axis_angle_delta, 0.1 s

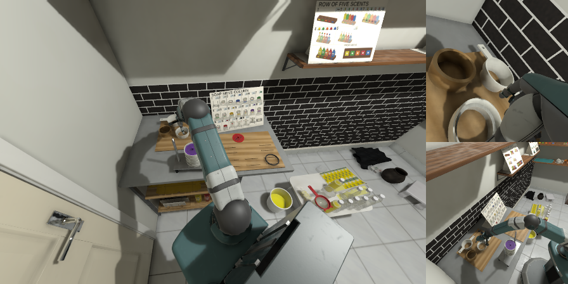R 742 -185 884, 0 0 -100, 96 -28 0, 72, tips 15 -12 123, 15 106 124, 6 43 75. Base. Head -39 49. Camera 1 123 1598, 51 -42 -75, -63 -77 0

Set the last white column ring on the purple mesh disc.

position: 0.0 0.0 -1.4; rotation: -0.80 -0.29 -0.52 0.1; gripper: 7.1; thumb: 0.0 0.0 0.0; index: 0.0 0.0 0.0; middle: 0.0 0.0 0.0
